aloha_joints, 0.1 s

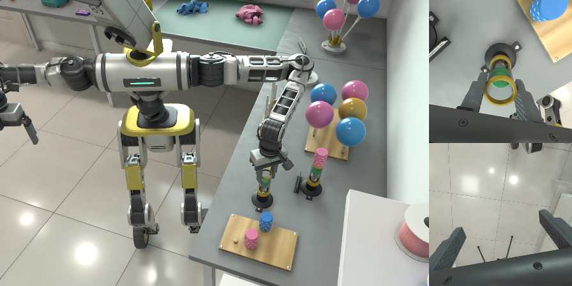R joints 71 90 -41 125 -72 114 -141, 283 -370 318, 0 0 -100, 0 100 0, 110. L joints 106 97 -117 126 -98 82 48, 290 396 130, 0 0 -100, 32 -95 0, 39. Torso joints 421. Base. Camera 1044 206 1030, -72 2 -70, 3 100 -1
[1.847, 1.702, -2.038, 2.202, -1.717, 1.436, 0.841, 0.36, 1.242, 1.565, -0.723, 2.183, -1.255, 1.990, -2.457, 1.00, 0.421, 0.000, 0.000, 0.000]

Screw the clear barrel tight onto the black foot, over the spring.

[1.830, 1.706, -2.023, 2.206, -1.718, 1.433, 0.352, 0.30, 1.244, 1.563, -0.721, 2.183, -1.253, 1.993, -2.454, 1.00, 0.420, 0.000, 0.000, 0.000]
